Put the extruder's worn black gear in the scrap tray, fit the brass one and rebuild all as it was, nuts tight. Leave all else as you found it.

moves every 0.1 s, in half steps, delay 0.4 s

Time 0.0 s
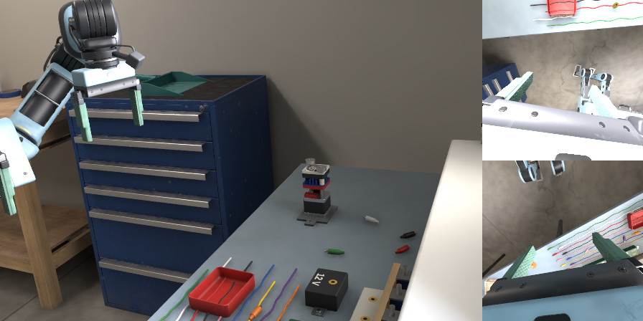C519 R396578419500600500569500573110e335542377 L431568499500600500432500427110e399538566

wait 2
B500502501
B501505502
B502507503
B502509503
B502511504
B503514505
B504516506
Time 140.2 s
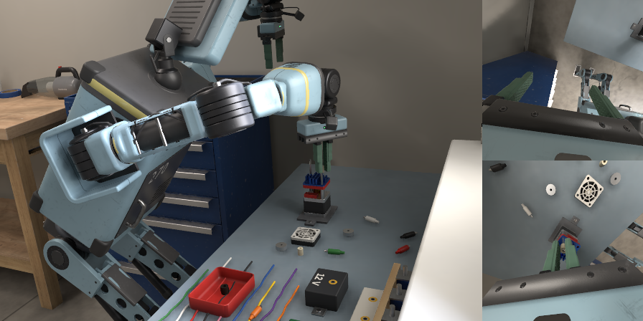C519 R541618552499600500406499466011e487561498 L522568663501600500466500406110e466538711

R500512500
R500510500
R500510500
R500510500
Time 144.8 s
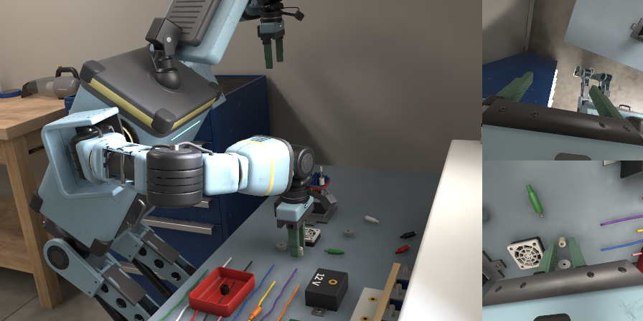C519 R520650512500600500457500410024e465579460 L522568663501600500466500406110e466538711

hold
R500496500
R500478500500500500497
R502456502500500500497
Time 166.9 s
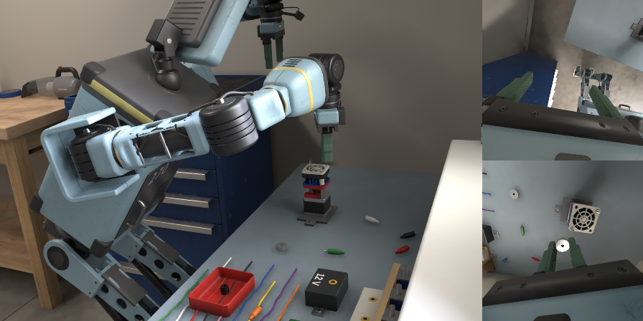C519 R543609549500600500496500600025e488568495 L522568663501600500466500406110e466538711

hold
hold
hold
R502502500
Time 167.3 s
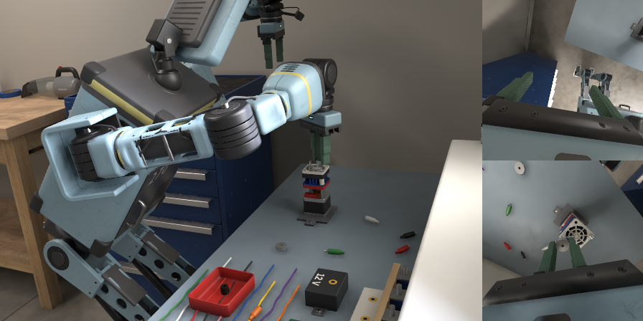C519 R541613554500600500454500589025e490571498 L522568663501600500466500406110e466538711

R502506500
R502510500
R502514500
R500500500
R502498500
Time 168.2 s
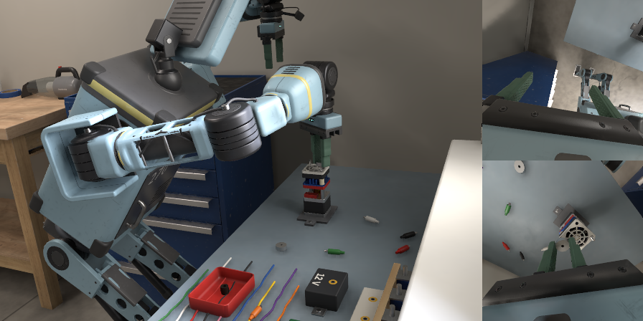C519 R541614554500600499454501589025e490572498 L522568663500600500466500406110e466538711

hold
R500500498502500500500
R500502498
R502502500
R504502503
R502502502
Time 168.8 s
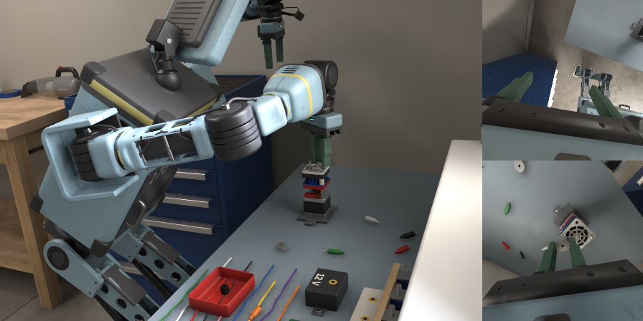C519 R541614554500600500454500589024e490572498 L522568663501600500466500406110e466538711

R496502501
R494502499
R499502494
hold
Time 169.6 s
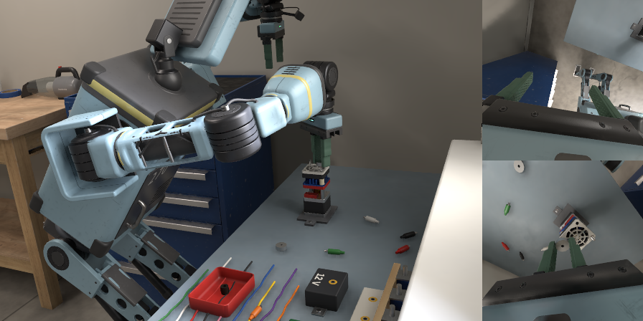C519 R541614554500600501454499589025e490572497 L522568663501600500466500406110e466538711

R502512500
R504512501
R504508501
hold
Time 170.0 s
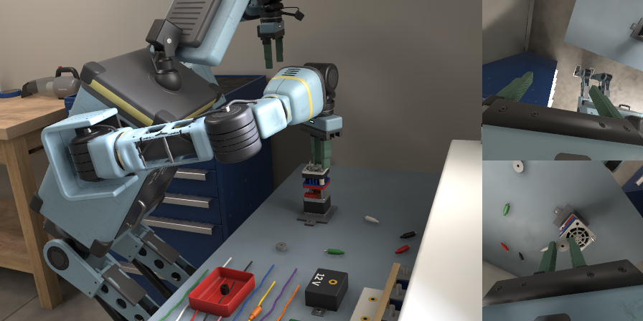C519 R541615554500600500454500589024e490573497 L522568663501600500466500406110e466538711

hold
R504506501500546498500
R504506501500594498500
R504504501500610500500
R504504501500610500500
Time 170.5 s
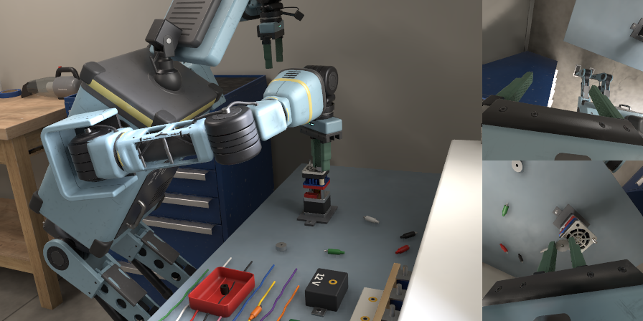C519 R541617554499600500454500589025e490573497 L522568663501600500466500406110e466538711

R504504501500612500500
R504504501500614500500
R504504501500614500500e500490500
R504504501500612500500
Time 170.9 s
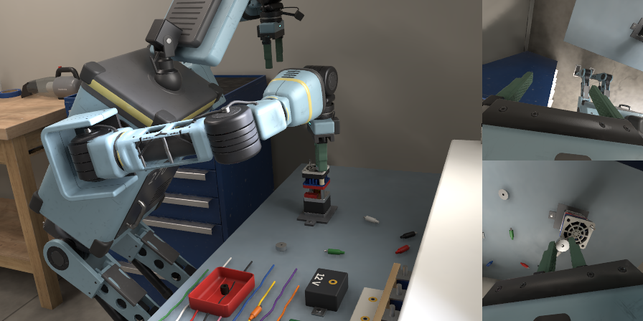C519 R541617554500600500507500600025e490573497 L522568663501600500466500406110e466538711

R504504501500610500500
R504504501500612500500
R504504501498612500500e496484501
R504504501498612500500
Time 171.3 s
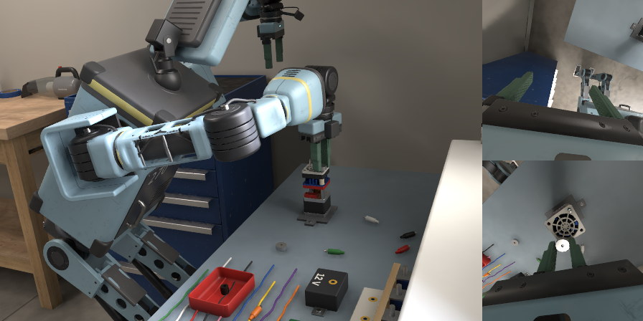C519 R541617554499600500579500561025e490571497 L522568663501600500466500406110e466538711

R504504501500612500500
R506504501500612500500
R506504501500612500500
R506504501500614500500
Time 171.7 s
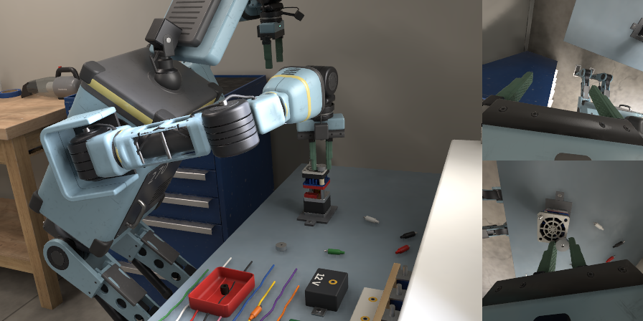C519 R541617554500600501598500482025e489569497 L522568663501600500466500406110e466538711

R506504501500612500500
R506504501498612500500
R506504501498612498500
R506504501500612498500
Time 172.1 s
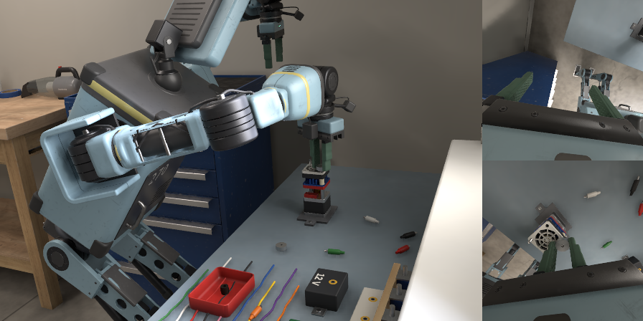C519 R541617554499600500553501415025e489567497 L522568663501600500466500406110e466539711

R504504501500612500500e497480506
R504504501500612500500
R504504501500612500500
R504504501498612500500
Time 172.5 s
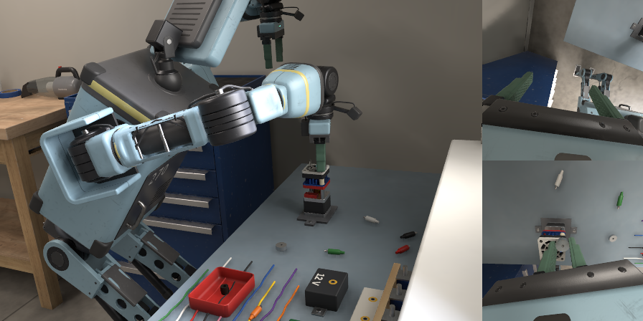C519 R541617554500600500472500404025e488564498 L522568663501600500466500406110e466539711

R504504501498612500500
R504504501500604500500
R504504501500566500500
R504504501500524500500
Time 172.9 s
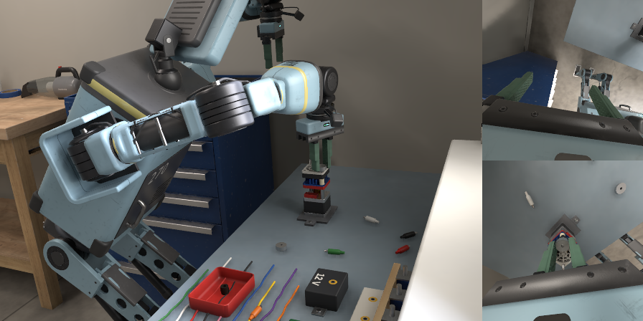C519 R541617554500600501410500457024e487560498 L522568663501600500466500406110e466538711

hold
hold
R502500500
hold
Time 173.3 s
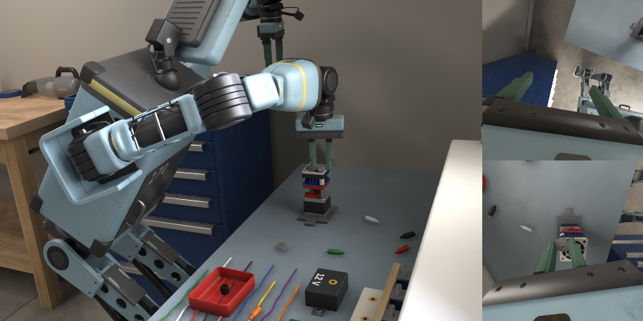C519 R541617554500600500403500524024e486557499 L522568663501600500466500406110e466538711

hold
hold
R500500500
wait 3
R502502500500452500510
R504502501500402498508
R504502501500382498500
R500502500500382500500
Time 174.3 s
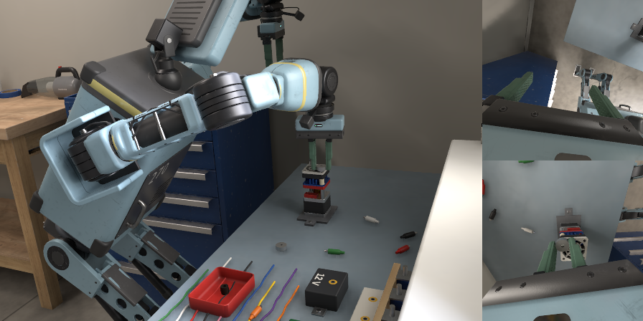C519 R541617554500600500404500526024e486557499 L522568663501600500466500406110e466538711

R498500500500382500500
R500498500500382500500
R500500500500382500500
R498500500500382498500e503510496
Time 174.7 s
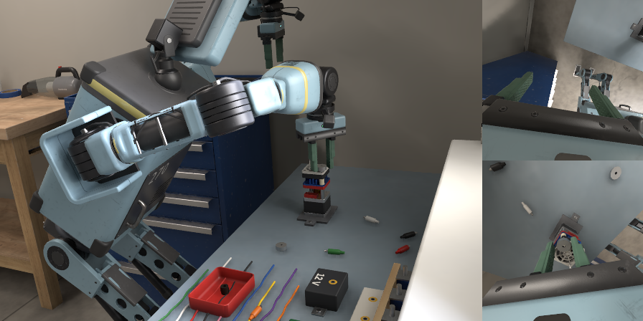C519 R541617554500600500409500458032e487560498 L522568663501600500466500406110e466538711

R498500500502382498500
R500500500500382500500
R500500500500382500500
R500500500500382500500
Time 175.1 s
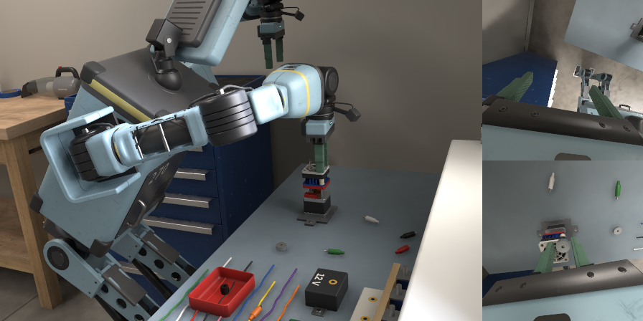C519 R541617554500600500476500403032e488565498 L522568663501600500466500406110e466538711

R500500500500382498500e500504498
R500500500500382498500
R500500500500382500500
R500500500500382500500
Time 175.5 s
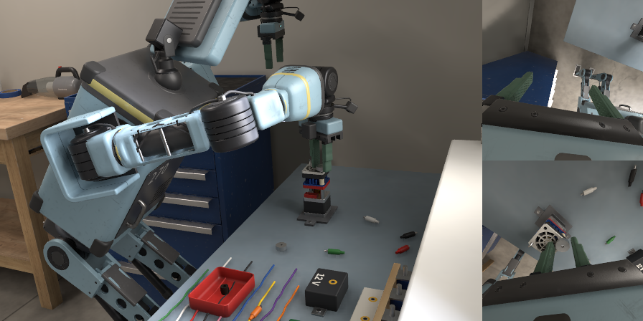C519 R541617554500600500561500420032e489567497 L522568663501600500466500406110e466538711

R500500500500382500500
R500500500500382500500
R500500500500382500500
R500500500500382500500
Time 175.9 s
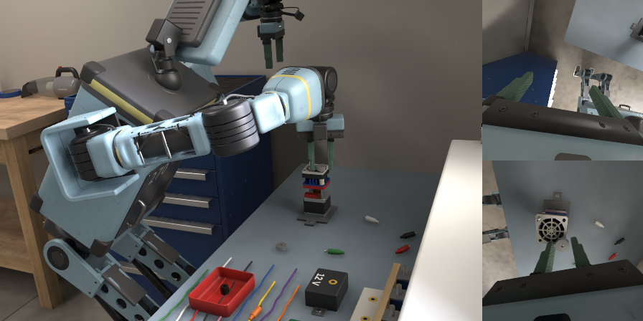C519 R541617554500600500600500498032e489569497 L522568663500600500466500406110e466538711

R500500500500384498500
R500500500500388498500e502504500
R500500500500388500500
R500500500500394500487
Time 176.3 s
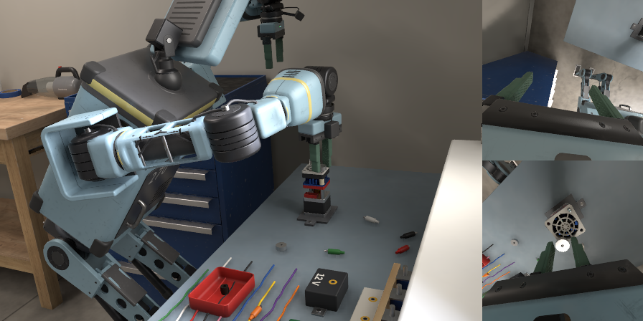C519 R541617554500600500564500577032e490572497 L522568663501600500466500406110e466538711

R500500500500464500500
R500500500500554500500
R500500500500602502500e500490502
R500500500500612502500
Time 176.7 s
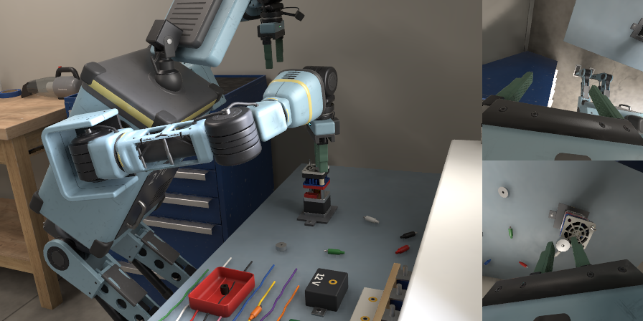C519 R541617554500600500484500599032e490574496 L522568663500600500466500406110e466538711

R500500500500612500500
R500500500498612500500
R500502500500614500500
R500502500500616500500
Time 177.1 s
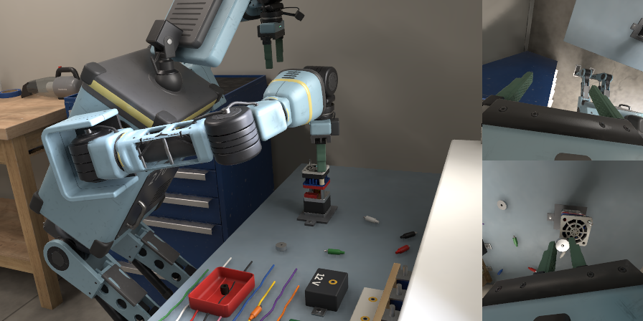C519 R541617554500600501523499597025e490573497 L522568663500600500466500406110e466539711

R502502500500616502500e498488502
R502502500500618502500
R502502500500620500500
R502502500500618500500
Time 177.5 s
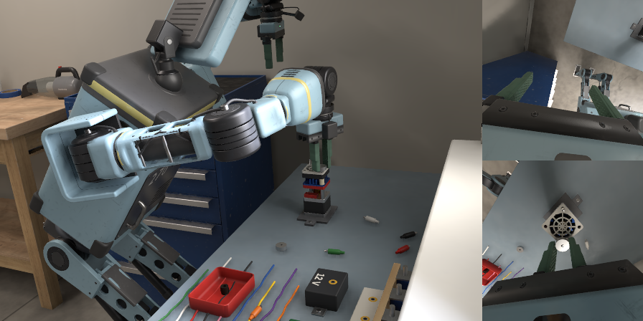C519 R541617554500600500589499546025e490572496 L522568663501600500466500406110e466539711

R502502500500618500500
R502502500500618500500e496482501
R502502500500618500500
R502502500500618500500
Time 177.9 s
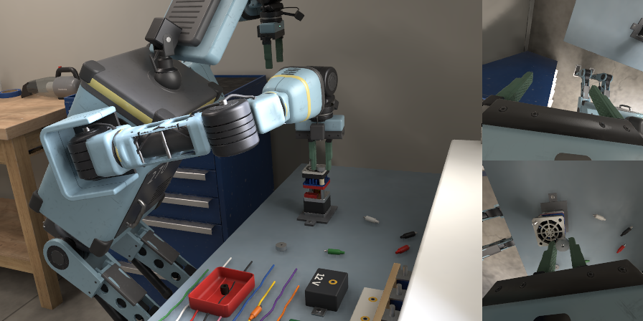C519 R541617554500600500591500459025e489569497 L522568663501600500466500406110e466538711

R502502500500618500500
R502502500500618500500
R502502500500618500500
R502502500500620502500
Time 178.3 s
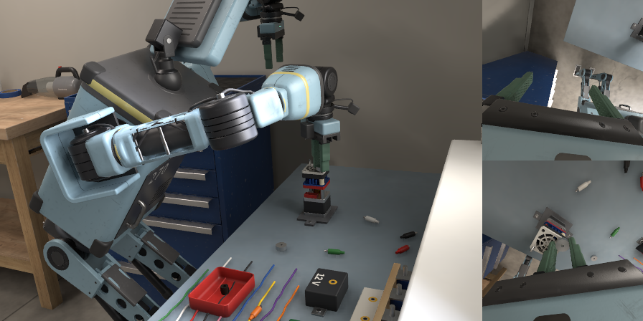C519 R541617554500600501525501403025e488566497 L522568663501600500466500406110e466538711

R502502500500618502500
R502502500498618502500e493476507
R502502500498618500500
R502502498500618500500
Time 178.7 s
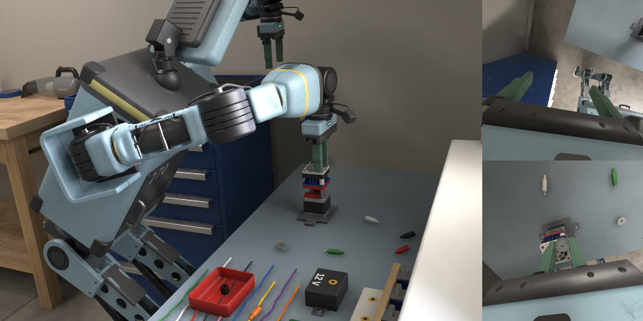C519 R541617554500600501440501420025e488564497 L522568663501600500466500406110e466538711

R502502498500590500500
R500502500500544500500
hold
hold
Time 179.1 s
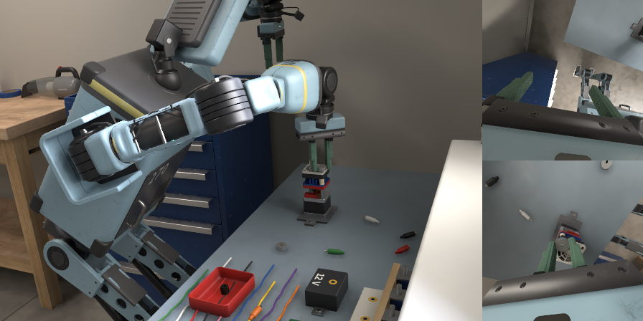C519 R541617554500600500400500496025e487559499 L522568663501600500466500406110e466538711

hold
R500502498500450500510
R500500498500400500508
R500500500500382500500
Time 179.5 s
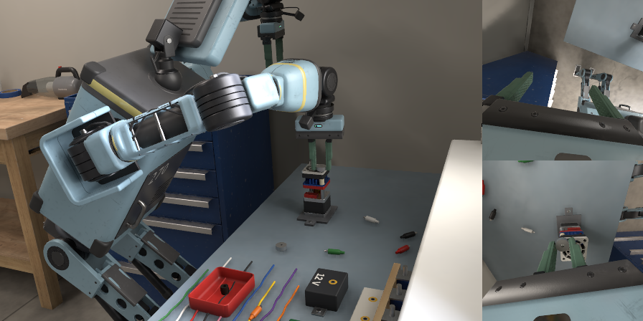C519 R541617554501600500404500527025e486557499 L522568663501600500466500406110e466538711

R500500500500382500500
R500500500500384500500
R500500500500382498500
R500500500500380498500e503512496
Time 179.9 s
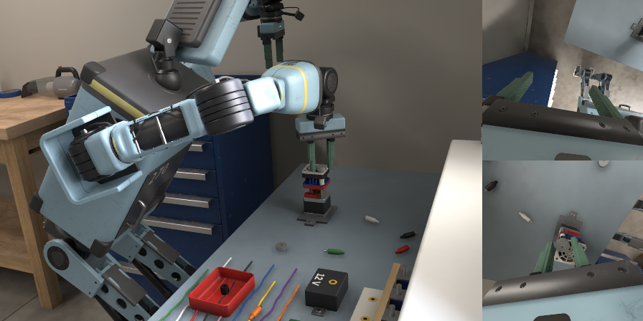C519 R541617554500600501402500479033e487560498 L522568663500600500466500406110e466538711

R500500500500382500500
R500500500500382500500
R500500500500382500500
R500500500500382500500
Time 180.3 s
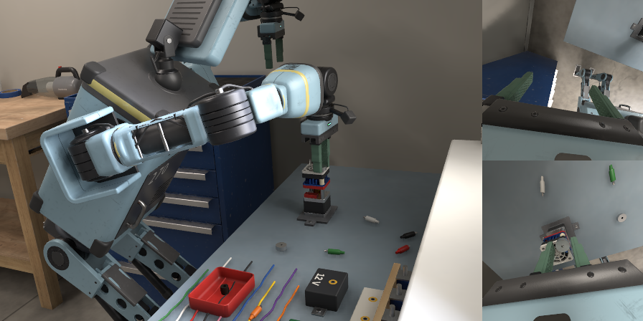C519 R541617554500600500455500411033e488564497 L522568663501600500466500406110e466538711

R502500500500382500500e500510498
R500500500500382500500
R500500500502384500500
R500500500502382500500
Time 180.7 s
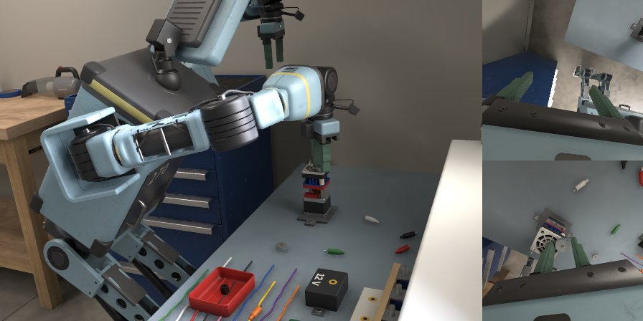C519 R541617554500600500542500409033e489567497 L522568663501600500466500406110e466538711

R500500500500382498500e502504500
R500500500500382498500
R500500500500382500500
R500500500500386500500
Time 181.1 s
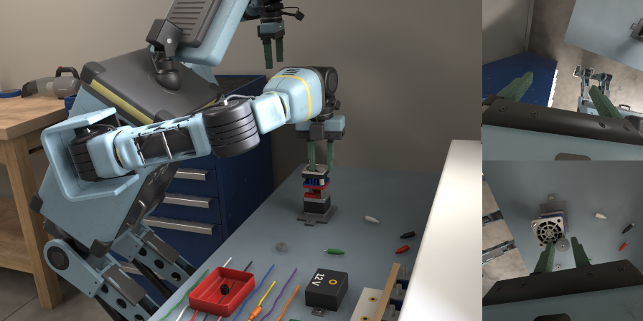C519 R541617554500600500597500476033e489570497 L522568663501600500466500406110e466538711

R500500500500388500500
R500500500500386500500
R500500500500386500500
R500500500500388500500
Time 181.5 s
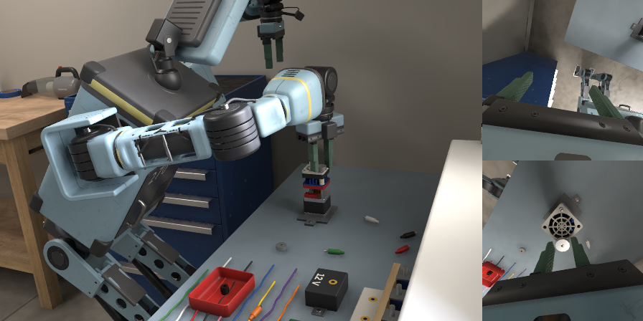C519 R541617554500600500580500560033e490571497 L522568663501600500466500406110e466538711

R500500500500392500487e500502500
R500500500500456500500
R500500500500546500500
R500500500500598500500
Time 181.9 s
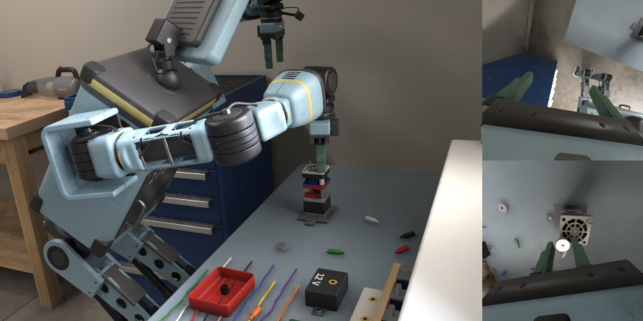C519 R541617554500600500506500600033e490574497 L522568663500600500466500406110e466538711

R500500500500612500500
R500500500500614500494
R500500500500612500500
R500500500500614502500e498486500
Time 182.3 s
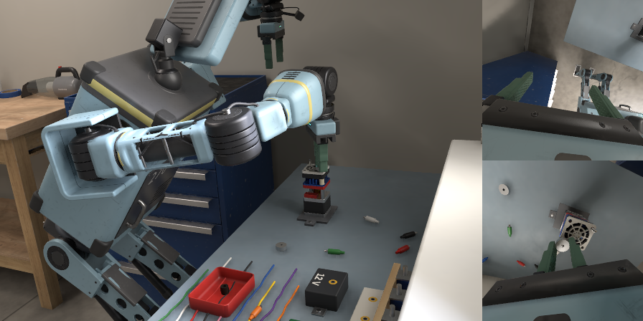C519 R541617554500600500500500600025e490574497 L522568663501600500466500406110e466538711

R500500500500616502500
R500500500500616500500
R500500500500618500500
R500500500500618502500
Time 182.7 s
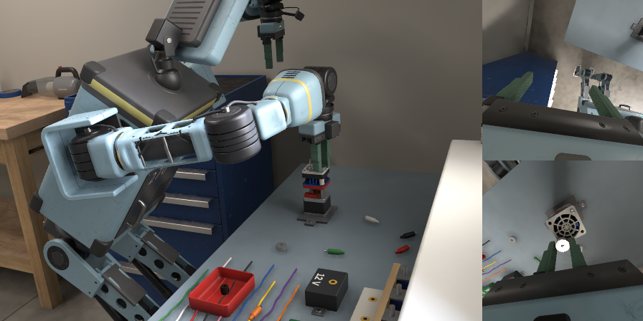C519 R541617554500600500575499566025e490573496 L522568663501600500466500406110e466538711

R500500500500618502500
R500500500500618502500
R500502500500618500500e498484502
R502502500500618500500
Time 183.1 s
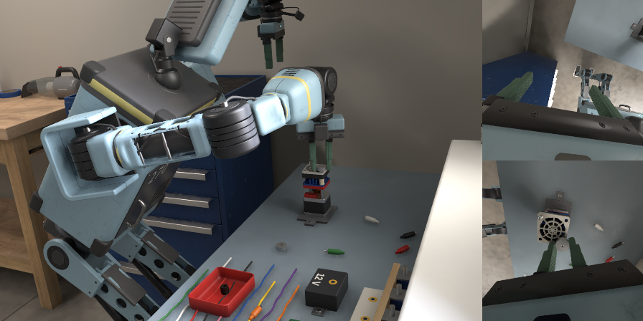C519 R541617554500600501599500483025e489570496 L522568663501600500466500406110e466538711

R502502500500618502500
R502502500500618502500
R500502500498618500500
R500502500498618500500e497480506
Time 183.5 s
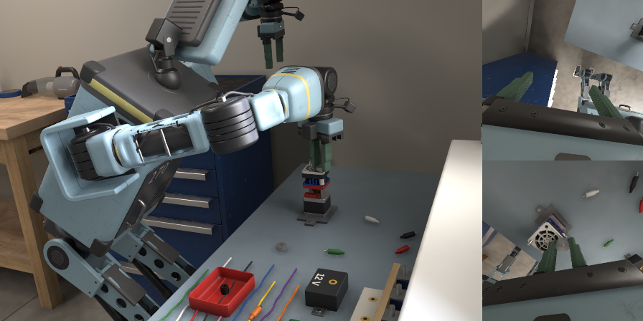C519 R541617554500600501548500412025e489568497 L522568663501600500466500406110e466538711

R500502500500618500500
R500502500500618502500
R500502500500618502500
R500502500498618502500
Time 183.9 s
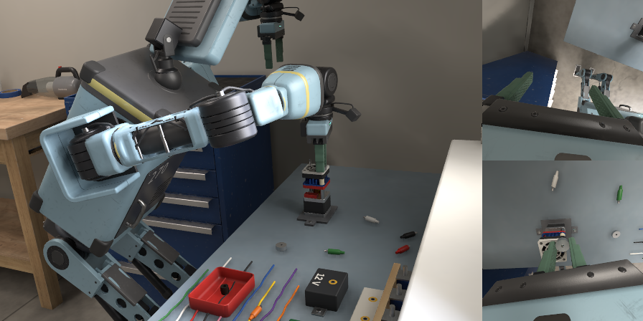C519 R541617554500600500462500408025e488565497 L522568663501600500466500406110e466538711

R500502500498618502500
R500502500500594500500
R500502500500548500500
hold
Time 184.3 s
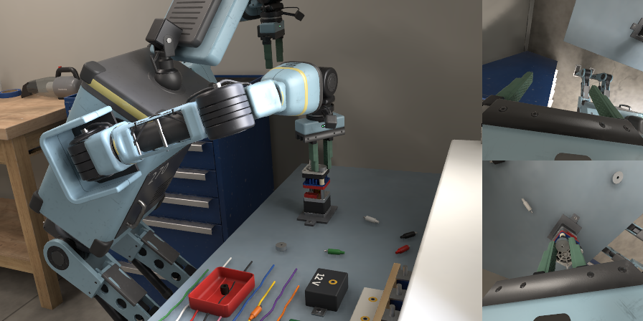C519 R541617554500600501404500472025e487561498 L522568663501600500466500406110e466538711

R500502500500502500500
hold
hold
R500502500500448500510
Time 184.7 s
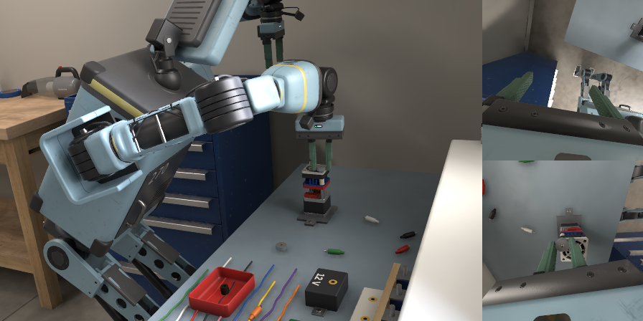C519 R541617554500600500404500527025e487559499 L522568663501600500466500406110e466538711

R500500500500398500508e503512496
R500500500500382500500
R500500500500382500500
R500500500500382500500
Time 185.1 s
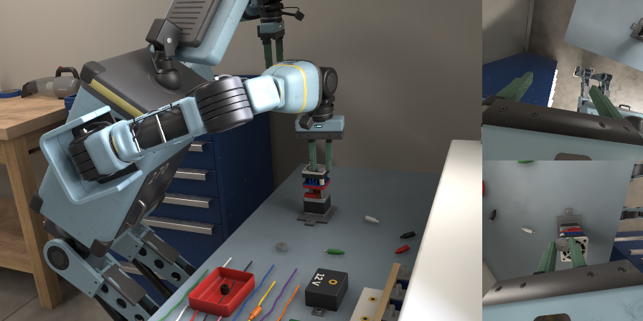C519 R541617554500600500403500522025e487559499 L522568663501600500466500406110e466538711

R500500498500382500500
R500500500502382500500
R500500500502382500500
R500500500500382498500e502508498
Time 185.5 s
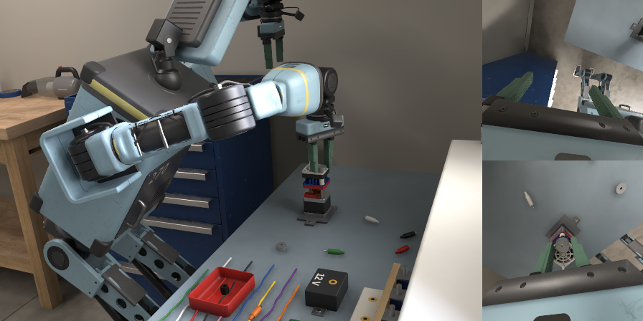C519 R541618554500600500421500439033e488562498 L522568663500600500466500406110e466538711

R500500500500382498500
R500500500500382500500
R502500500500382500500
R502500500502382500500
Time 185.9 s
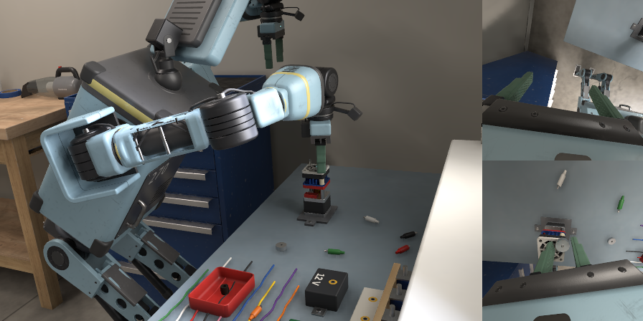C519 R541618554500600500498500400033e489566497 L522568663501600500466500406110e466538711

R500500500500382500500
R500500500500382500500
R500500500500382500500e500504500
R500500500502382500500
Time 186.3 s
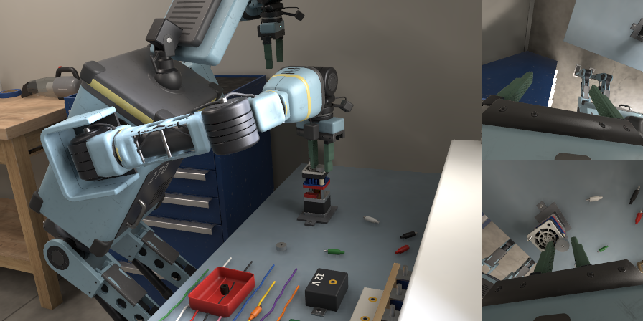C519 R541617554500600500577500436033e489569497 L522568663501600500466500406110e466538711

R500500500502384500500
R500500500500384498500
R500500500500386498500
R500500500500388500500
